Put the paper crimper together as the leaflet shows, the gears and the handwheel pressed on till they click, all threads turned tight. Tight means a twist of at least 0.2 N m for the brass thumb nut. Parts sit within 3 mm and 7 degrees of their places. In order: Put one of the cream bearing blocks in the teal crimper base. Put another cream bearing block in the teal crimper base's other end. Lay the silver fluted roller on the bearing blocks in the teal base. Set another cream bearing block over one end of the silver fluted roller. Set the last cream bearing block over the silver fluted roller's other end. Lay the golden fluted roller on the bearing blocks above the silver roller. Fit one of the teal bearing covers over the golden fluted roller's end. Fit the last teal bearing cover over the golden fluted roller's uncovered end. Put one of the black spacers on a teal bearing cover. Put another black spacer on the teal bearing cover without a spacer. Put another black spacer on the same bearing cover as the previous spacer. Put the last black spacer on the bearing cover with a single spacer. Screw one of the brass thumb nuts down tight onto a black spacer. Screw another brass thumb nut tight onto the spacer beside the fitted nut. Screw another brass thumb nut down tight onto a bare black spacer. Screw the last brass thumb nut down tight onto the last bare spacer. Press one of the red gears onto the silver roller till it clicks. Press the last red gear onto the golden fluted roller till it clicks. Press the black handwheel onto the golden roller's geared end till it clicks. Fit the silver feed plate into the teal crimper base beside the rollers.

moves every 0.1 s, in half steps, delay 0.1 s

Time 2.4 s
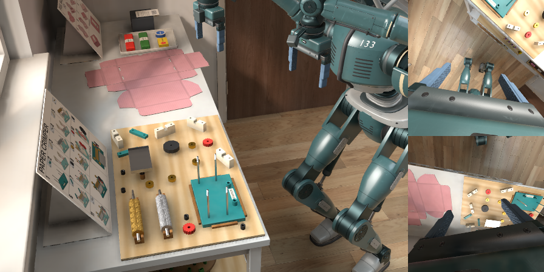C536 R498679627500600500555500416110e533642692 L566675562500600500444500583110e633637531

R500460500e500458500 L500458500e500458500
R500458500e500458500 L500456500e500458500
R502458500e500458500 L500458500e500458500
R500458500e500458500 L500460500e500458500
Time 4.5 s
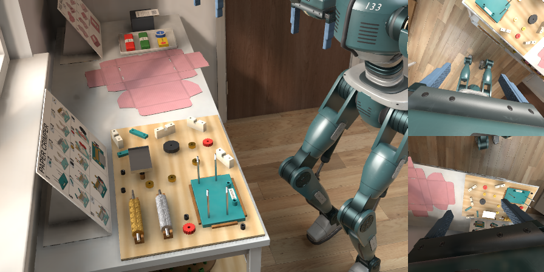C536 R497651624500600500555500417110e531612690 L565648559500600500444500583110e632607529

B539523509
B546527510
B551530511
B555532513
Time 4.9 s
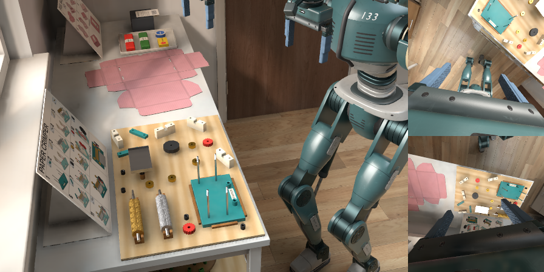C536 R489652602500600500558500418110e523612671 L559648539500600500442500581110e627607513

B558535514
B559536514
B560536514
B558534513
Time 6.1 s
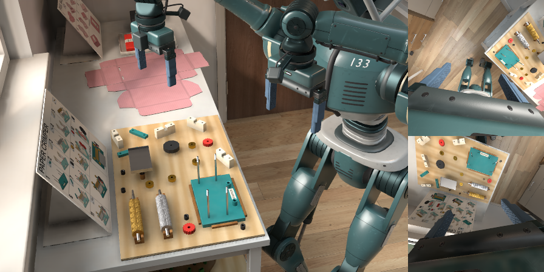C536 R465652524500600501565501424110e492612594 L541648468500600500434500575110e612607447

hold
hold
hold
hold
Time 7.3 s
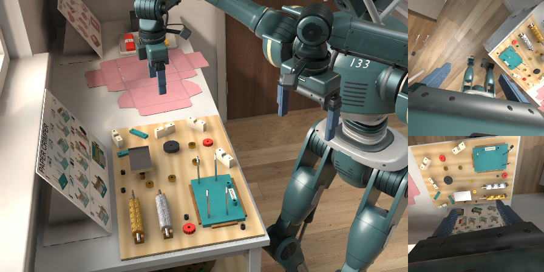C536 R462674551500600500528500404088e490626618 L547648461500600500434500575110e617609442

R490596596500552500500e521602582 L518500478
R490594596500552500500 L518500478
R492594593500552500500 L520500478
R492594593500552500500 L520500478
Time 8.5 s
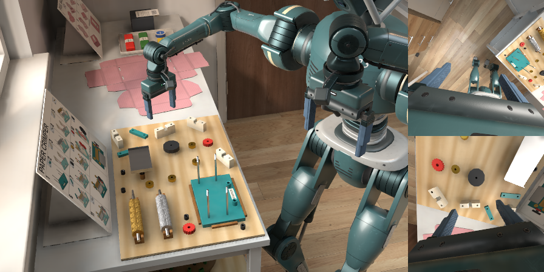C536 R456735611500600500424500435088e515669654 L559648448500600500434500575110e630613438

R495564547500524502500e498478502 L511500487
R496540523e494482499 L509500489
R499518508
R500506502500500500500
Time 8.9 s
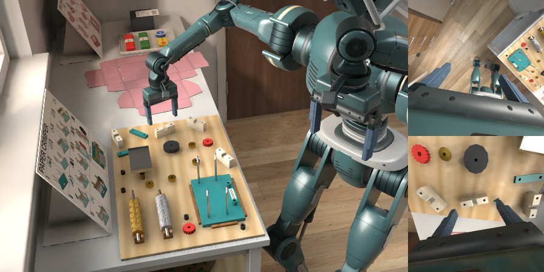C536 R455747619499600500415500447088e516665655 L561648446500600500434500575110e632614437

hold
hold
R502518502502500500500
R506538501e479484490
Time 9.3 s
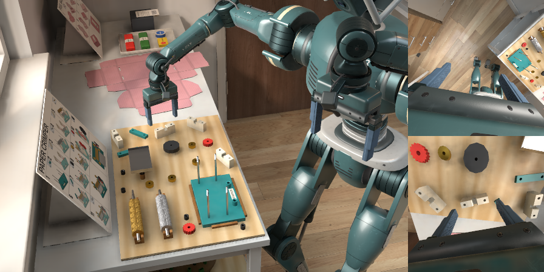C536 R455748619499600500415499447088e516665655 L561648446500600500434500575110e632615437

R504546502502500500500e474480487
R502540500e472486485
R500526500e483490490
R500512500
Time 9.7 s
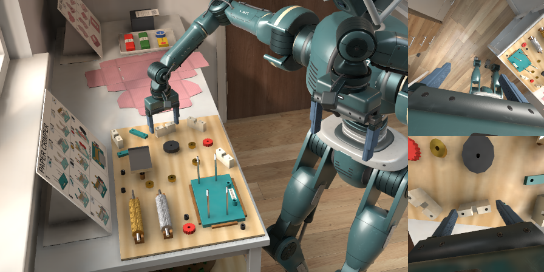C536 R456756620500600501415500447088e511661653 L561648446500600500434500575110e632615437

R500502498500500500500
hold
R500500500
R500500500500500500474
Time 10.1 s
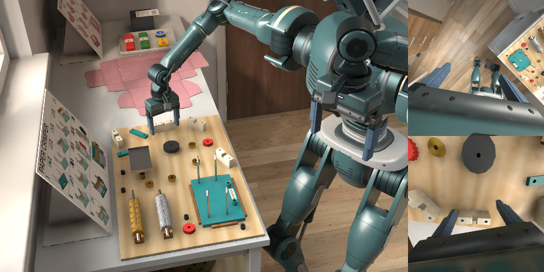C536 R456757620500600502415501447088e510661652 L561648446500600500434500575110e632615437

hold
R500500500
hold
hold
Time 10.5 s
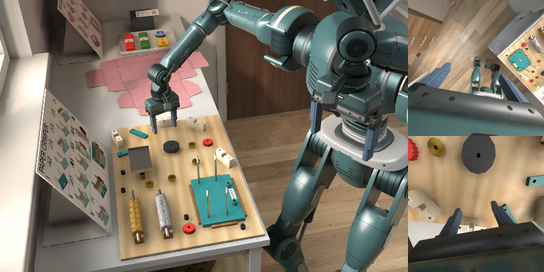C536 R456757620500600502415501447063e510661652 L561648446500600500434500575110e632615437

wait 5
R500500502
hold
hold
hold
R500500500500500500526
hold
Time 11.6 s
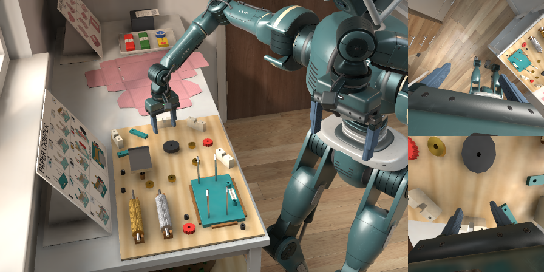C536 R456757620500600502415501447062e510661652 L561648446500600500434500575110e632615437

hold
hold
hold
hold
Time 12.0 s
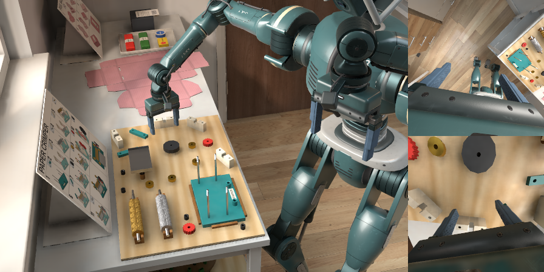C536 R456757620500600502415501447088e510661652 L561648446500600500434500575110e632615437

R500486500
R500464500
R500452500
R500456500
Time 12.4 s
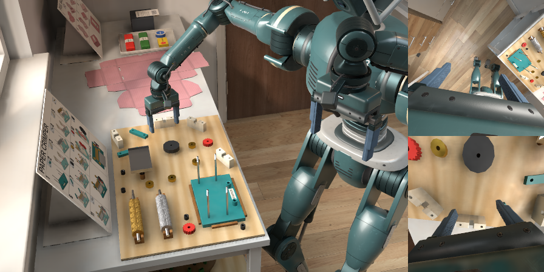C536 R456754620500600502415501447088e512661653 L561648446500600500434500575110e632615437

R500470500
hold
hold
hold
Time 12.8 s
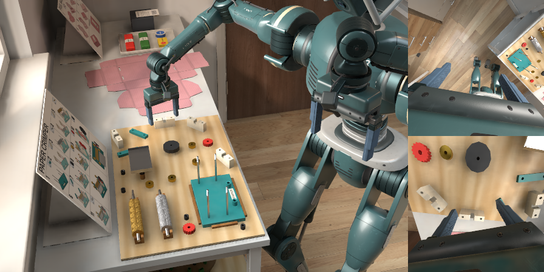C536 R456747620500600501415500447088e514661655 L561648446500600500434500575110e632615437

R498496518500512500500
R496492537500526500500
R495494547500536500500
R495498545500536500500
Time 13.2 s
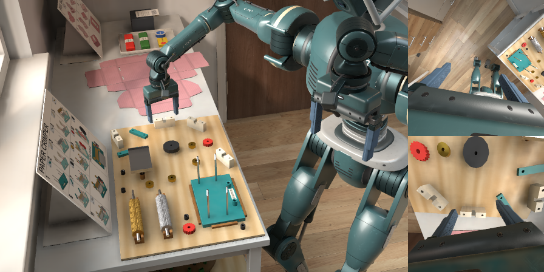C536 R456746624500600502411500455088e516661656 L561648446500600500434500575110e632615437

R496500541500534500500
R498502534500526500500
R498502520500516500500
hold
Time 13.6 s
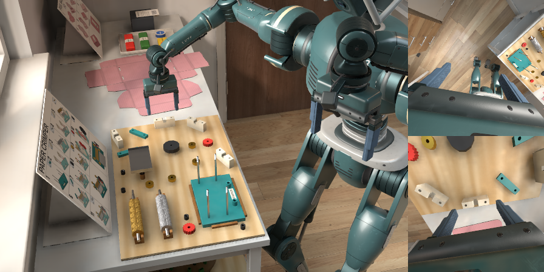C536 R455746632500600501403500477088e518660657 L561648446500600500434500575110e632615437

hold
R500500500
R500504500e502510500
R502522500e494508497
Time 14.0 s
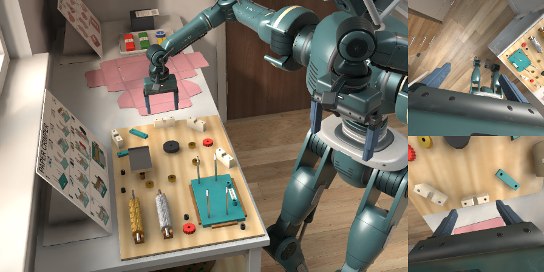C536 R454746633500600501402500480088e518660657 L561648446500600500434500575110e632615437

R502540500
R502548500
R500542498
R500526500
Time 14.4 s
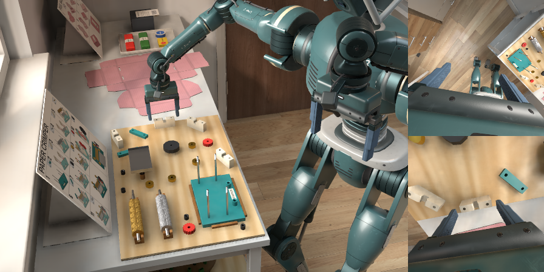C536 R455753633500600501402501480088e516661655 L561648446500600500434500575110e632615437

R500510500
hold
R500500500
R498500500500500500474
hold
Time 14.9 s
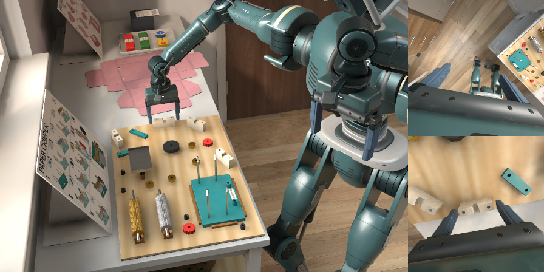C536 R455757633500600501402501480088e514661654 L561648446500600500434500575110e632615437

hold
hold
hold
hold
R507480487
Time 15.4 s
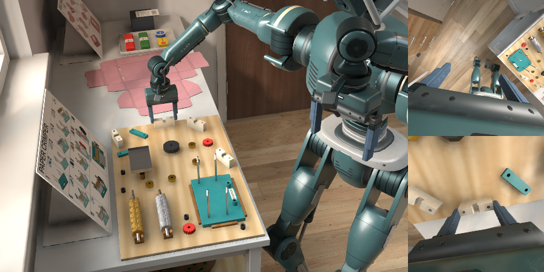C536 R455757633500600501402501480073e514661654 L561648446500600500434500575110e632615437

R513460470
R525450447
R534452426502500500500e519502510
R539454411e506504503
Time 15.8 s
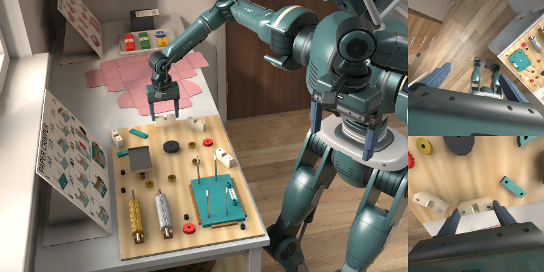C536 R457750627500600501402500480073e517661656 L561648446500600500434500575110e632615437

R539458407e496500498
R541462409e487498493
R543464407e481500490
R542464405
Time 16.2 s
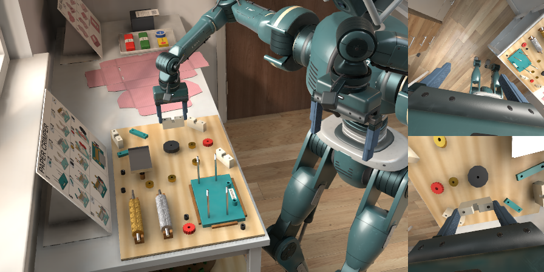C536 R466741608500600503402500480073e517661656 L561648446500600500434500575110e632615437

R543468407
R543468407
R541468407498502500500
R541468407
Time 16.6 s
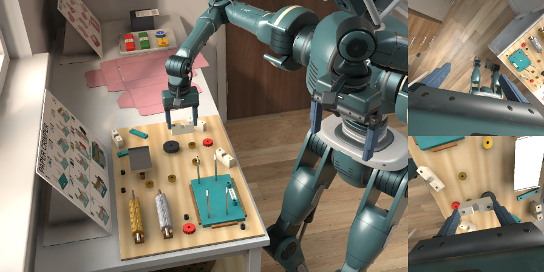C536 R475734588500600502402500480073e509660651 L561648446500600500434500575110e632615437

R542468405
R542470403
R542472405
R543478407e437484420
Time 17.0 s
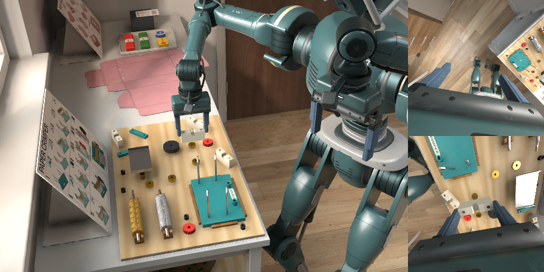C536 R484727569499600502402500481073e497658641 L561648446500600500434500575110e632615437

R537484416e445482419
R528496439e462488440
R516506464e480496460
R506508485
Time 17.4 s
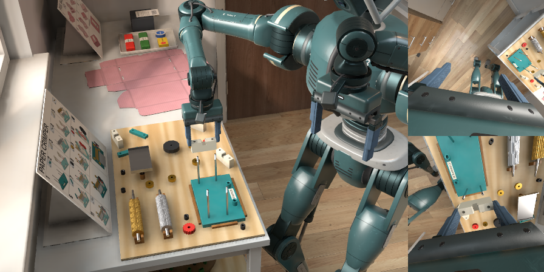C536 R491724553499600502402500481073e486655624 L561648446500600500434500575110e632614437

hold
hold
hold
hold
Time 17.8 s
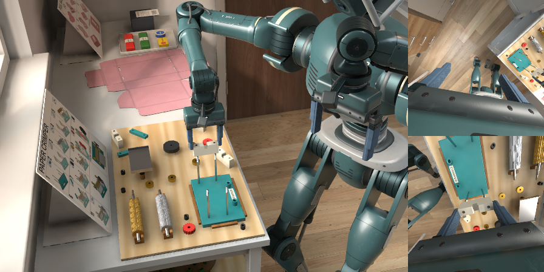C536 R493725550499600502402500481073e484655622 L561648446500600500434500575110e632615437

R502504500
R502508500500500498500
R502512502
R500512502
R500512500
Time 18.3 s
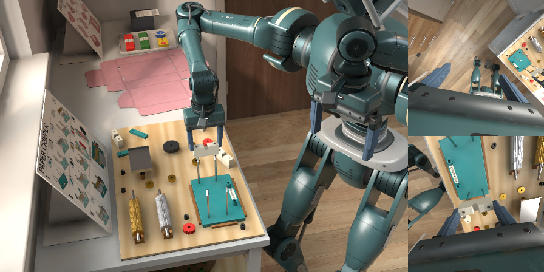C536 R493726550500600502402501481073e484656622 L561648446500600500434500575110e632615437

R500512500
R500512500
R500510500
R500510500
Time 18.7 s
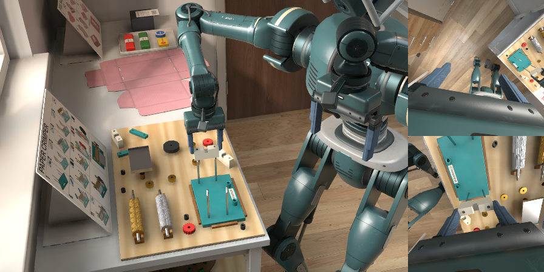C536 R493729550500600502402500481073e484656622 L561648446500600500434500575110e632615437

R500512500
R500512500
R500512500
hold
